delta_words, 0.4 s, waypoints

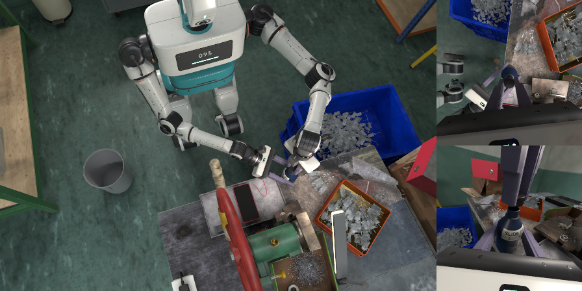R 304 1204 323, 89 32 -33, -35 0 -94, 61. L 286 1107 330, 6 100 -2, 57 -5 -82, 28. Camera 1258, 0 93 36, 100 0 0

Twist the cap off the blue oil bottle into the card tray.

R left 7 up 2 away 3 tipaway 0 open 25 L left 30 up 9 near 30 tipaway 0 close 10
